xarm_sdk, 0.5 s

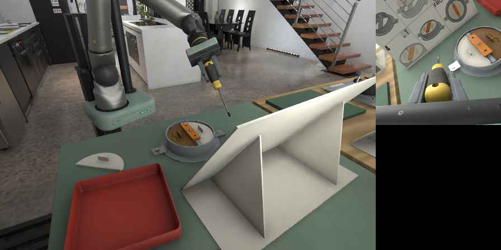R 553 167 177, 73 -24 -64, -57 -73 -37, 33. Base. Camera 981 -338 388, -63 57 -52, 68 74 -1
arm.set_servo_cartesian([553.5, 167.1, 177.4, -149.7, -42.4, -59.5])
arm.set_gripper_position(253)
base.move(0.0, 0.0, 0.0)

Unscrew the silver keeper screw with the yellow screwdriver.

arm.set_servo_cartesian([553.3, 231.4, 77.2, -173.1, -74.7, -24.5])
arm.set_gripper_position(178)
